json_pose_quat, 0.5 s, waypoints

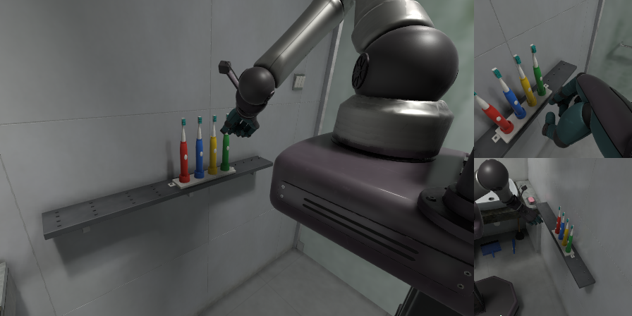R 475 -52 234, 61 17 -77, 26 -96 0, 10, tips 19 35 109, 16 72 129, 5 48 99, -10 39 84, -21 36 70. Base. Camera -24 394 415, 66 -66 -37, -69 -72 6
{"arm": {"position": [0.475, -0.052, 0.234], "rotation": [0.045, -0.934, -0.125, -0.333], "gripper": 0.010, "thumb": [0.019, 0.035, 0.109], "index": [0.016, 0.072, 0.129], "middle": [0.005, 0.048, 0.099], "ring": [-0.010, 0.039, 0.084], "little": [-0.021, 0.036, 0.070]}, "base": [0.000, 0.000, 0.000]}

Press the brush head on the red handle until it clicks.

{"arm": {"rotation": [0.045, -0.934, -0.125, -0.332], "gripper": 0.096, "thumb": [0.015, -0.012, 0.123], "index": [0.021, 0.105, 0.124], "middle": [0.004, 0.107, 0.125], "ring": [-0.013, 0.107, 0.122], "little": [-0.028, 0.101, 0.104]}}
